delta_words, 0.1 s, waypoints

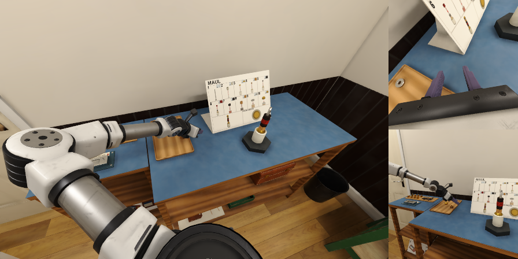R 12 540 560, 45 66 61, 81 -1 -59, 45. Base. Head 13 44. Camera 631, 0 69 72, 100 0 0

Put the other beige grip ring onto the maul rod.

R left 59 down 22 away 11 ccw 1 B500500500 E500500
